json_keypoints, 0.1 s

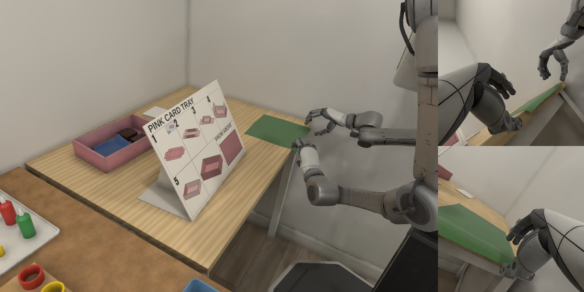R 426 -279 36, 60 7 -80, 80 9 60, 47, tips 13 19 134, 25 82 136, 7 83 135, -12 83 131. L 354 -56 28, 67 -54 -51, -40 32 -86, 46, tips 14 -20 134, 25 -82 135, 7 -82 135, -11 -83 131. Base. Camera -32 847 630, 56 -63 -54, -71 -70 7
{"right": {"points": [355.0, -288.0, 132.2, 399.7, -282.3, 16.0, 453.2, -276.2, 56.3], "thumb": [13.4, 19.1, 133.8], "index": [24.7, 82.4, 135.5], "middle": [6.8, 82.8, 135.0], "ring": [-11.8, 83.1, 131.2]}, "left": {"points": [274.1, 8.4, 89.4, 341.0, -45.8, -0.4, 367.5, -66.9, 56.4], "thumb": [13.5, -19.7, 133.9], "index": [24.7, -81.8, 135.4], "middle": [6.7, -82.2, 135.5], "ring": [-11.4, -82.6, 131.3]}, "base": [0.0, 0.0, 0.000]}

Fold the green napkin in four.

{"right": {"points": [341.3, -298.7, 122.4, 395.0, -292.0, 10.2, 445.0, -285.6, 54.6], "thumb": [13.8, 19.3, 133.8], "index": [24.7, 82.3, 135.5], "middle": [6.8, 82.2, 134.9]}, "left": {"points": [278.3, 0.6, 84.9, 344.8, -54.1, -4.9, 371.2, -75.5, 52.0], "thumb": [13.8, -20.3, 134.0], "index": [24.7, -81.4, 135.4], "middle": [6.6, -81.4, 135.5], "ring": [-11.4, -82.2, 131.3]}, "base": [-0.1, 0.0, 0.000]}
